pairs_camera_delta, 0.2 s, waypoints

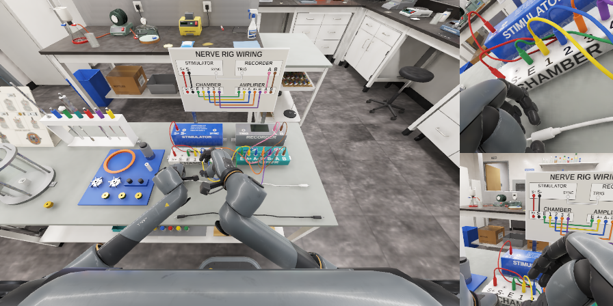R -88 42 534, -62 26 74, 6 -93 37, 28, tips 17 25 124, 26 69 125, 6 69 124, -13 40 67. L -218 124 737, 0 62 78, 28 75 -59, 9, tips 17 -28 108, 26 -64 109, 6 -44 75, -13 -40 67. Base. Head 0 52. Camera 661, 0 -62 -79

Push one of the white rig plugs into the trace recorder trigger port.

R: position x=+0 y=+0 z=+0 grip=+1 thumb thumb_x=+1 thumb_y=+0 thumb_z=+0 index index_x=+0 index_y=+0 index_z=+0 middle middle_x=+0 middle_y=+1 middle_z=+0 ring ring_x=+0 ring_y=+0 ring_z=+0 | L: position x=+0 y=+4 z=+5 rotation rx=+0.0 ry=+0.1 rz=+0.1 grip=-1 thumb thumb_x=+0 thumb_y=+0 thumb_z=+0 index index_x=+0 index_y=+0 index_z=+0 middle middle_x=+0 middle_y=+0 middle_z=-1 ring ring_x=+0 ring_y=+0 ring_z=+0 | base forward=+0 left=+0 turn_left=+0.0
